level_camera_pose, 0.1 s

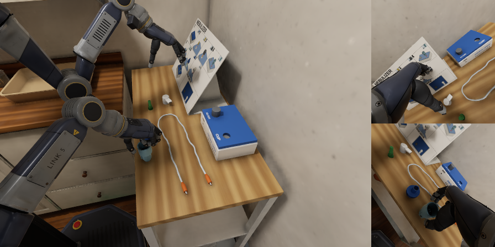R -143 476 399, 0 100 0, 82 0 58, 55, tips 15 12 125, 24 82 125, 6 82 125, -10 40 66, -21 39 60. L -75 327 660, 0 100 0, -98 0 -17, 96, tips 15 12 123, 21 -106 124, 4 -106 125, -13 -107 122, -28 -104 102. Base. Camera 549, -1 69 72, 100 2 0
R464619350500600500582500558055t500500500i500500500m500500500r500500500l500500500 L481582415500600500402500483096t500500500i500500500m500500500r500500500l500500500 B500500500

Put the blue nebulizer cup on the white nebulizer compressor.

R464621350500600500582500558056
